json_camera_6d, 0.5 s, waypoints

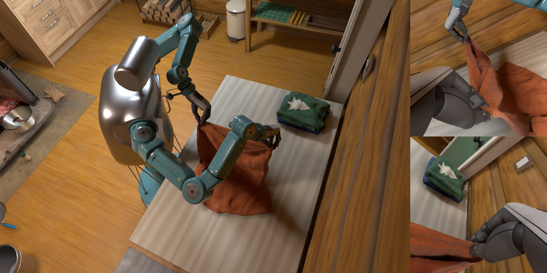R 258 35 1073, 26 66 71, 83 -53 19, 0, tips 13 45 124, 22 48 125, 3 51 127. L -18 -67 1173, -1 76 65, -95 -21 23, 0, tips 14 -40 125, 22 -50 126, 4 -47 126. Base. Camera 1223, -11 -55 -83
{"right": {"position": [0.258, 0.035, 1.073], "rotation": [-0.498, -0.538, 0.680, 0.829, -0.526, 0.191], "gripper": 0.000, "thumb": [0.013, 0.045, 0.124], "index": [0.022, 0.048, 0.125], "middle": [0.003, 0.051, 0.127]}, "left": {"position": [-0.018, -0.067, 1.173], "rotation": [-0.309, 0.619, -0.722, -0.951, -0.210, 0.227], "gripper": 0.000, "thumb": [0.014, -0.040, 0.125], "index": [0.022, -0.050, 0.126], "middle": [0.004, -0.047, 0.126]}, "base": [0.000, 0.000, 0.000]}

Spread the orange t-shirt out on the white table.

{"right": {"position": [0.274, 0.030, 1.112], "rotation": [-0.499, -0.535, 0.682, 0.829, -0.523, 0.196], "gripper": 0.000, "thumb": [0.020, 0.077, 0.105], "index": [0.018, 0.025, 0.113], "middle": [0.006, 0.034, 0.118]}, "left": {"position": [-0.005, -0.071, 1.206], "rotation": [-0.462, 0.591, -0.661, -0.886, -0.273, 0.375], "gripper": 0.000, "thumb": [0.020, -0.075, 0.105], "index": [0.018, -0.024, 0.111], "middle": [0.005, -0.034, 0.118]}, "base": [0.000, 0.000, 0.000]}
